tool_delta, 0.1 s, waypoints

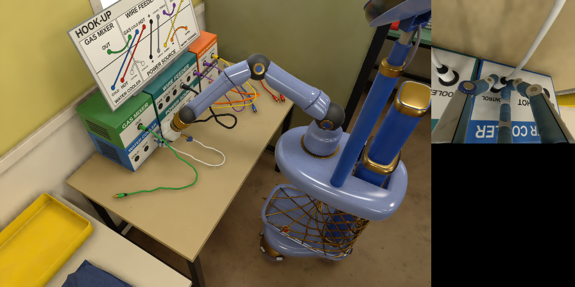R -292 1042 905, -59 79 17, -55 -24 -80, 9, tips 0 -17 149, 4 9 146, -5 9 146. Base. Camera 1911, -3 76 64, 100 4 0

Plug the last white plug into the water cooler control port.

R488503509500500499533t500539473i468475466m533475464 B500500500
